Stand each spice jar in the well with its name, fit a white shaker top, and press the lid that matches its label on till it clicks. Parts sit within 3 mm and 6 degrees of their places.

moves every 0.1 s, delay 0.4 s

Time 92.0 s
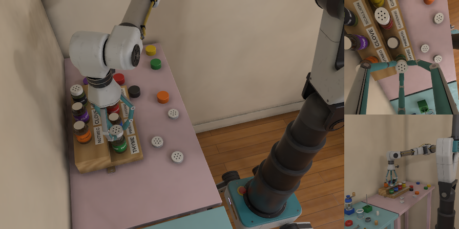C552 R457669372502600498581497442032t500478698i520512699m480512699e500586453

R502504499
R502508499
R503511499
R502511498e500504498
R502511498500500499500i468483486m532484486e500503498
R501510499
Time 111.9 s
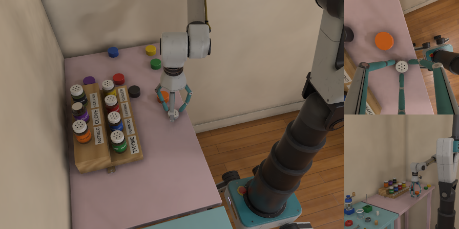C552 R501697410500600500581500442037t500476700i522513699m478512700e527595493

hold
Rt500521493i470483488
hold
R501498499
R497489498
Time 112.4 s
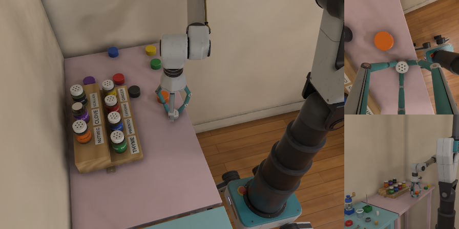C552 R501697410500600500581500442032t500479698i520512698m480511699e526595492

R490478497
R476465493
R462458490
R450456487e482479486
R443458485500500499500e479479482
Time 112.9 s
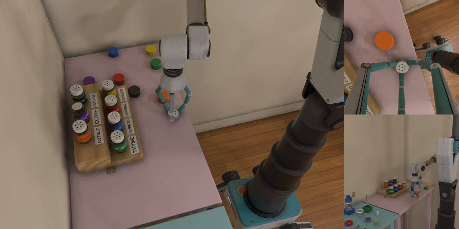C552 R500695410500600500581500442032t500479698i520512699m480511699e526594492

R440461484e478481479
R438463484e477484475
R437465484e477487472
R437467484e476488468
R436468483499500500500e476489465
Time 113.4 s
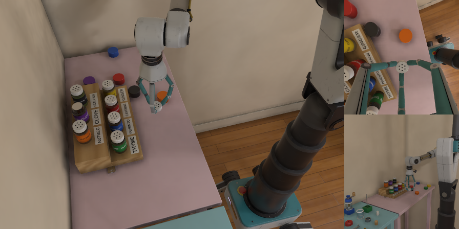C552 R481679406501600500581499442032t500479698i520512699m480511699e519587486

R436469483i470484488m531484487e476488462
R435470483e476489458
R435472483e476490453
R437476484e478492451
R441481485
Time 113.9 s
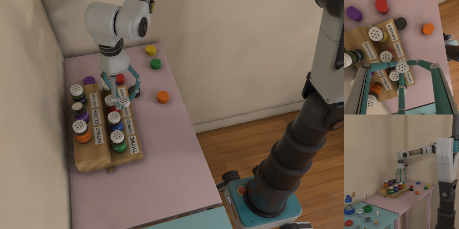C552 R455667400502600499581498442032t500479698i520512699m480511699e509582473

R454491488
R468498492
R483502495
hold
Rt500520494i469484487m532484487
